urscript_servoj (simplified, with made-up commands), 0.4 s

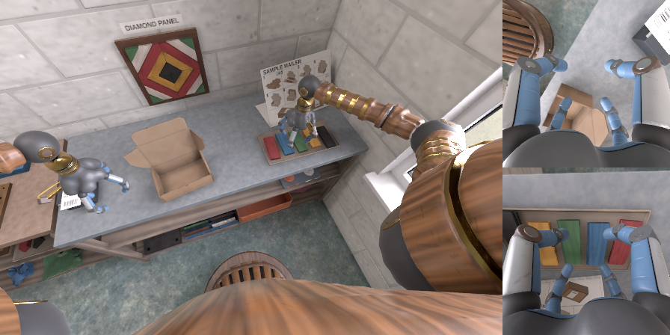R joints 61 67 -98 94 66 -84 -14, 671 -367 916, -1 -1 -100, 64 77 -1, 92, tips 0 -55 179, 56 0 179, 0 56 179, -56 0 179. L joints 77 95 -116 120 81 -65 -48, 515 440 997, 0 0 -100, 4 100 0, 100, tips 0 59 179, 60 0 178, 0 -60 179, -60 0 179. Torso joints 465. Base. Camera 102 -15 1693, 49 -11 -86, -22 -97 0
right: servoj([1.0580, 1.1683, -1.7162, 1.6400, 1.1543, -1.4720, -0.2418])
right: rq_move(135)
right: set_thumb([0.000, -0.055, 0.179])
right: set_index([0.056, 0.000, 0.179])
right: set_middle([0.000, 0.056, 0.179])
right: set_ring([-0.056, 0.000, 0.179])
left: servoj([1.3461, 1.6619, -2.0315, 2.0993, 1.4111, -1.1262, -0.8433])
left: rq_move(125)
left: set_thumb([0.000, 0.059, 0.179])
left: set_index([0.060, 0.000, 0.178])
left: set_middle([0.000, -0.060, 0.179])
left: set_ring([-0.060, 0.000, 0.179])
set_torso([0.465])
set_base([0.000, 0.000, 0.0000])

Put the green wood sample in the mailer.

right: servoj([1.0429, 1.1775, -1.7085, 1.5155, 1.1757, -1.4184, -0.3589])
left: rq_move(124)
left: set_index([0.059, 0.000, 0.179])
left: set_middle([-0.001, -0.060, 0.179])
left: set_ring([-0.060, 0.001, 0.179])
set_base([0.000, 0.000, 0.0001])
